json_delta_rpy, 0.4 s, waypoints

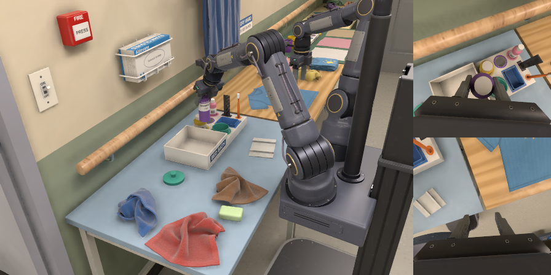R 314 -410 222, 0 0 -100, -17 -99 0, 58. L 596 -51 207, 48 -21 -85, -40 -91 0, 46. Base. Camera -179 1089 830, 48 -72 -50, -84 -54 -4

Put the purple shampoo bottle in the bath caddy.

{"right": {"position": {"x": 0.0, "y": 0.1, "z": 0.0}}, "left": {"position": {"x": 63.9, "y": -121.4, "z": -14.6}, "rotation": {"roll": -0.3, "pitch": -0.4, "yaw": -7.2}, "grip": 0.37}, "base": {"forward": 0.0, "left": -0.1, "turn_left": 0.0}}
